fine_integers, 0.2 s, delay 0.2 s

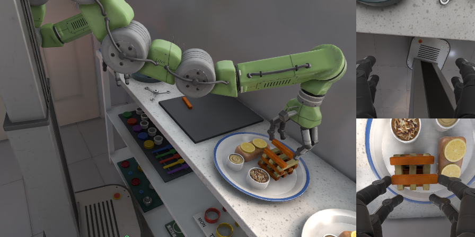R 576 -416 101, -1 1 -100, -15 99 1, 72, tips 19 -46 146, 18 43 146, -18 31 146, -18 -30 146. L 184 187 70, 0 0 -100, 22 -98 0, 126, tips 18 74 147, 18 -74 147, -18 -74 147, -18 74 147. Base. Camera 30 -806 565, 35 74 -58, 93 -37 9
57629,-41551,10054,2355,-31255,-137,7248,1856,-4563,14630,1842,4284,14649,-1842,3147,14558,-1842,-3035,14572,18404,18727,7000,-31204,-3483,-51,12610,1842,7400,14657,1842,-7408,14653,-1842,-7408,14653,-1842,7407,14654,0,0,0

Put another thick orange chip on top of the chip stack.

57759,-42121,8578,2364,-31326,-23,5793,1857,-4009,14570,1842,3429,14582,-1842,3115,14552,-1842,-2994,14551,18403,18757,6989,-31196,-3481,-45,12610,1842,7400,14657,1842,-7408,14653,-1842,-7409,14653,-1842,7408,14653,5,-1,0
